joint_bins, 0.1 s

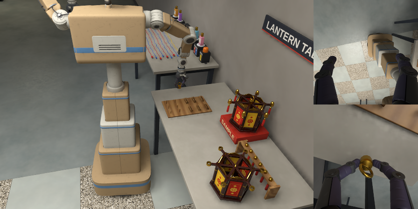R joints 35 59 -96 69 -30 -7 -20, 218 -504 64, 0 0 -100, -46 89 0, 22, tips 0 -19 145, 0 20 146. L joints 132 38 -112 112 -84 32 -111, 352 280 545, 0 0 -100, 0 -100 0, 126, tips 0 75 146, 0 -74 147. Torso joints 734. Base. Camera -1503 -155 1231, 78 -7 -62, -8 -100 2

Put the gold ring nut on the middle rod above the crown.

133 136 126 144 124 121 118 16 128 128 128 128 128 128 128 128 128 128 128 128 128 255 128 128 128 128 128 128 128 128 128 128
